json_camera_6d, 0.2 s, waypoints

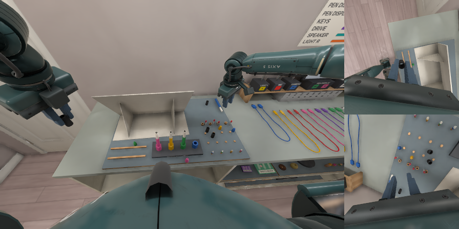R 276 -58 573, 22 61 76, -78 58 -24, 28. L -294 9 311, -24 61 75, 35 -67 66, 16. Base. Head -4 46. Camera 556, 0 -70 -71
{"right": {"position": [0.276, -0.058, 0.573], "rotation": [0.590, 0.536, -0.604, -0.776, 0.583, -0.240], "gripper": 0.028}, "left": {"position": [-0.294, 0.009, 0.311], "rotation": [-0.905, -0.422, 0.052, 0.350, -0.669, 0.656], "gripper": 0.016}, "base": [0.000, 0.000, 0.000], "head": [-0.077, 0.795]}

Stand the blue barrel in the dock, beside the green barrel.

{"right": {"position": [0.287, -0.077, 0.603], "rotation": [0.509, 0.663, -0.549, -0.847, 0.501, -0.180], "gripper": 0.028}, "left": {"position": [-0.294, 0.008, 0.312], "rotation": [-0.905, -0.422, 0.052, 0.350, -0.668, 0.656], "gripper": 0.000}, "base": [0.000, 0.000, 0.000], "head": [-0.075, 0.795]}
